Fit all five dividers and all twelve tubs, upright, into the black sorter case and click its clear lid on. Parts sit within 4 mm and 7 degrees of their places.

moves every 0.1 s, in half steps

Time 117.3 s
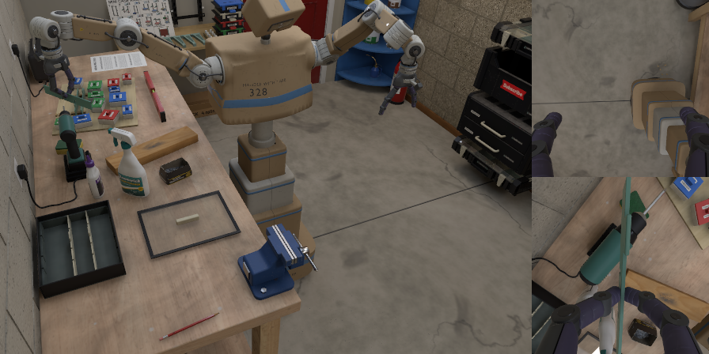C539 R328689593499600507546495589000t500494645i500508646e383645621 L626704608500600500409500460126t500575646i500426647e606638659

B551498498
B550498498
B549498499
B547498499
B545498499
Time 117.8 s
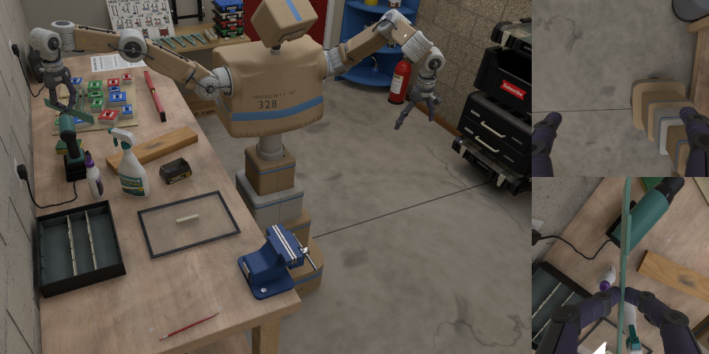C539 R337689570499600507546495589000t500494645i500508646e392645598 L635705583500600500408500460126t500575646i500426647e615638635

B544498499
B541499499
B538499499
B536499499
B533499499
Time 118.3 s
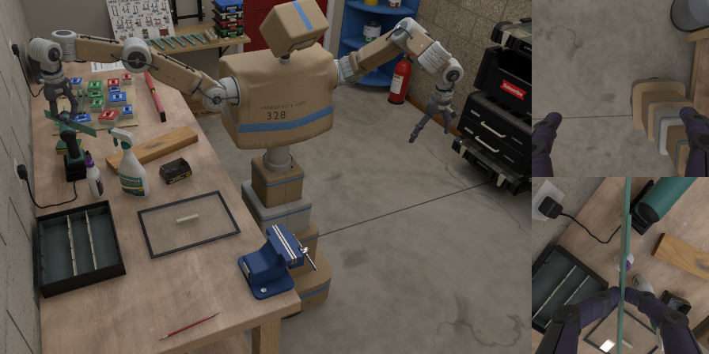C539 R344689551499600507546495588000t500494645i500508646e399645579 L643704564500600500408500460126t500575646i500426647e622638615

B531499499
B527499499
B524499499
B521499499
Rt500519489i500468479 B518499500
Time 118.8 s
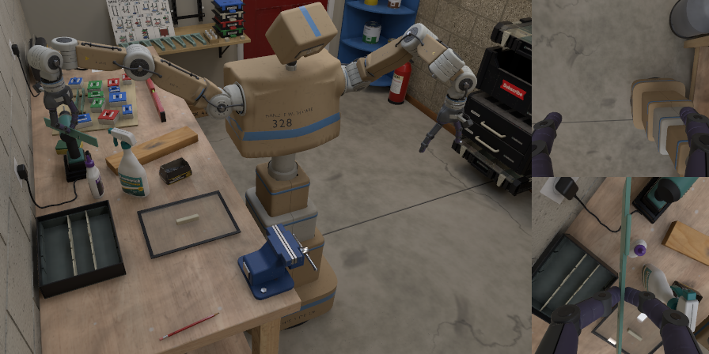C539 R349689539499600507547495588000t500494645i500508646e404645567 L647704551500600500408500461126t500575646i500426647e627638602

B515499500
B511499500
B508500499
B505500500
hold
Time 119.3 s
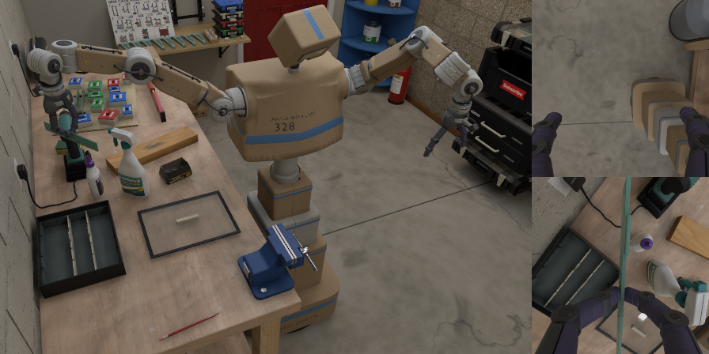C539 R351689535499600507547495588000t500494645i500508646e406645562 L649704545500600500408500461126t500575646i500426647e629638597

hold
hold
R499510491500490500500
R497526478500476500500
R494550459500458500500
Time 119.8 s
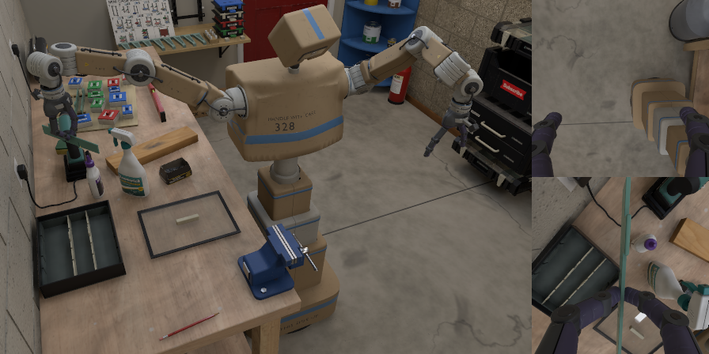C539 R350691532498600507540494592000t500494645i500508646e405646560 L649704546500600500408500461126t500575646i500426647e629638597

R490568447502444501500
R485586431502428501500
R484596422502420501500
R484598422500422500500
R485592435499432502500
